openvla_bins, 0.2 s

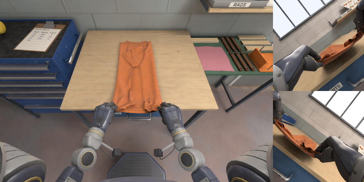R 114 87 595, -18 -18 97, -18 -96 -21, 0, tips 16 39 125, 22 53 127, 5 52 127, -12 43 119, -28 49 109. L -106 85 595, 18 -18 97, -19 96 21, 0, tips 16 -39 125, 22 -54 127, 9 -52 127, -12 -47 122, -28 -48 110. Base. Head 0 57. Camera 776, 0 -54 -84

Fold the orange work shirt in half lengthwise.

128 120 115 115 130 125 0 128 128 128 128 128 128 128 128 128 128 128 128 128 128 128 129 120 116 115 126 131 0 128 128 128 128 128 128 128 128 128 128 128 128 128 128 128 128 128 128 128 128
